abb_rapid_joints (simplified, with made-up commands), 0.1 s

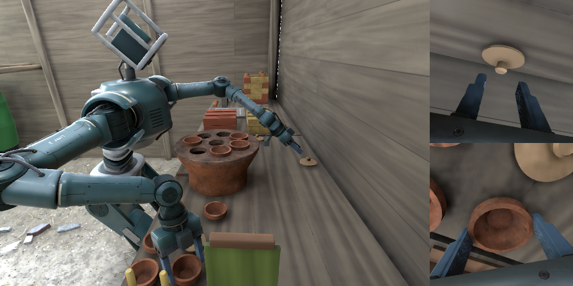R joints 94 103 -114 126 -115 71 -105, 298 -459 33, 14 -14 -98, 72 70 1, 76. L joints 94 21 -121 68 57 -39 75, 708 149 77, 71 -1 -70, 1 100 -1, 40. Torso joints 299. Base. Camera 429 -852 527, -10 92 -38, 99 9 -5
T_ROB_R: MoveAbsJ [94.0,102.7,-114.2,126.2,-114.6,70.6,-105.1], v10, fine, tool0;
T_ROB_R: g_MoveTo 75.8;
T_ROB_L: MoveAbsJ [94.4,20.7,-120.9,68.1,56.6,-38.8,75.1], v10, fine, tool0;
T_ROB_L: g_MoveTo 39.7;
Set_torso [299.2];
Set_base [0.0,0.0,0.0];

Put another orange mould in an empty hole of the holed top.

T_ROB_R: MoveAbsJ [94.0,102.7,-114.1,126.2,-114.6,70.6,-105.1], v10, fine, tool0;
T_ROB_R: g_MoveTo 65.3;
Set_base [-0.1,0.0,0.0];
